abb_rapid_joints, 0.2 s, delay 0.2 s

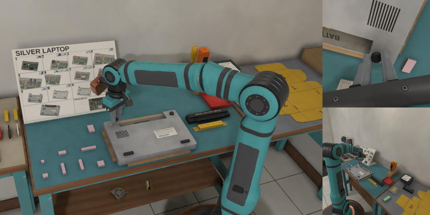R joints -28 -1 112 0 70 6, 560 262 63, 0 0 -100, -38 93 0, 19. Camera -431 733 994, 65 -45 -62, -50 -86 11
MoveAbsJ [-27.7,-1.3,111.5,-0.2,69.7,5.5], vmax, fine, tool0;
g_MoveTo 18.5;

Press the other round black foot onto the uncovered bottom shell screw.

MoveAbsJ [-29.1,0.7,110.0,0.2,69.0,6.7], vmax, fine, tool0;
g_MoveTo 7.0;
